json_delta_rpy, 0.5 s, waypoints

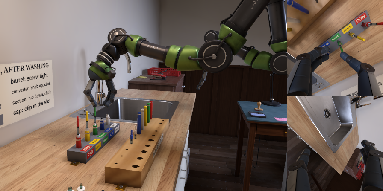R 390 -340 201, 67 -27 -70, 64 -27 72, 126, tips 0 -75 146, 12 74 147, -12 74 147. L 657 227 154, 3 2 -100, 64 77 3, 27, tips 0 21 144, 12 -23 147, -12 -23 146. Base. Camera 260 1032 365, 27 -94 -20, -96 -28 2

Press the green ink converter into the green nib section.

{"right": {"position": {"x": 1.9, "y": 0.7, "z": -0.1}, "rotation": {"roll": -0.1, "pitch": 0.1, "yaw": 0.0}, "index": {"index_x": 0.0, "index_y": -0.1, "index_z": 0.0}, "middle": {"middle_x": 0.0, "middle_y": -0.1, "middle_z": 0.0}}, "left": {"position": {"x": -4.3, "y": -0.2, "z": -1.1}, "rotation": {"roll": -1.1, "pitch": 1.7, "yaw": 0.0}, "grip": 0.16, "thumb": {"thumb_x": 0.0, "thumb_y": -1.7, "thumb_z": 1.8}, "index": {"index_x": 0.0, "index_y": 6.7, "index_z": 0.0}, "middle": {"middle_x": 0.0, "middle_y": 6.4, "middle_z": 0.0}}, "base": {"forward": 0.1, "left": 0.0, "turn_left": 0.0}}
